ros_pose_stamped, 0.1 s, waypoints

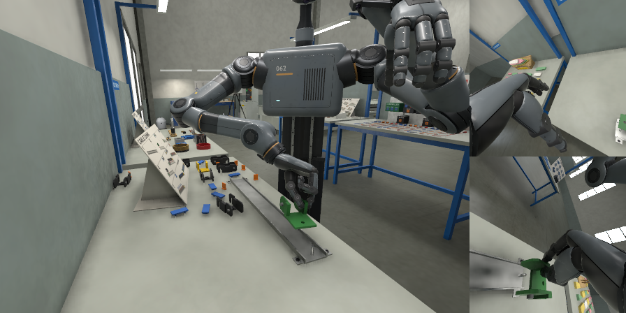R 447 60 128, 40 23 -89, -24 96 14, 0, tips 16 36 123, 24 54 125, 6 45 64, -14 42 56. L 529 204 423, 0 0 -100, -100 0 0, 96, tips 17 13 122, 29 -106 123, 6 -107 125, -18 -107 121. Base. Camera 1014 92 410, -90 -35 -27, -36 93 -3
right_pose: {position: {x: 0.4470, y: 0.0600, z: 0.1279}, orientation: {x: -0.103, y: 0.966, z: 0.094, w: 0.219}}
right_gripper: {position: 0.0000}
right_thumb: {thumb_x: 0.0164, thumb_y: 0.0363, thumb_z: 0.1228}
right_index: {index_x: 0.0241, index_y: 0.0544, index_z: 0.1247}
right_middle: {middle_x: 0.0056, middle_y: 0.0449, middle_z: 0.0637}
right_ring: {ring_x: -0.0135, ring_y: 0.0424, ring_z: 0.0565}
left_pose: {position: {x: 0.5294, y: 0.2039, z: 0.4235}, orientation: {x: -0.707, y: 0.707, z: 0.000, w: 0.000}}
left_gripper: {position: 0.0960}
left_thumb: {thumb_x: 0.0169, thumb_y: 0.0126, thumb_z: 0.1220}
left_index: {index_x: 0.0291, index_y: -0.1060, index_z: 0.1235}
left_middle: {middle_x: 0.0056, middle_y: -0.1069, middle_z: 0.1246}
left_ring: {ring_x: -0.0180, ring_y: -0.1070, ring_z: 0.1210}
base: {forward: 0.0000, left: 0.0000, turn_left: 0.000}

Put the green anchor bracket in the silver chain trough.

right_pose: {position: {x: 0.4390, y: 0.0839, z: 0.0873}, orientation: {x: -0.147, y: 0.952, z: 0.136, w: 0.232}}
right_thumb: {thumb_x: 0.0235, thumb_y: 0.0580, thumb_z: 0.1144}
right_index: {index_x: 0.0221, index_y: 0.0321, index_z: 0.1134}
right_middle: {middle_x: 0.0056, middle_y: 0.0450, middle_z: 0.0637}
right_ring: {ring_x: -0.0134, ring_y: 0.0424, ring_z: 0.0564}
left_pose: {position: {x: 0.5295, y: 0.2029, z: 0.4236}, orientation: {x: -0.707, y: 0.707, z: 0.000, w: 0.000}}
base: {forward: -0.0001, left: 0.0000, turn_left: 0.000}
